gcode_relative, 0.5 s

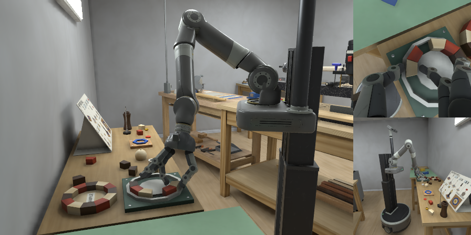R 373 348 933, 7 50 -86, 100 -7 4, 36, tips 0 -31 176, 30 112 168, 0 28 178, -30 119 162. Base. Camera 156 1220 1366, 22 -95 -22, -97 -22 -2

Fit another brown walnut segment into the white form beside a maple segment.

G91 G1 X67.7 Y-42.4 Z30.4 A-1.2 B0.3 C3.9 S54.1
M100 (thumb) 0.0 -3.7 0.0
M100 (index) 0.0 8.0 -7.0
M100 (middle) 0.0 3.9 0.0
M100 (ring) 0.0 4.4 -3.8
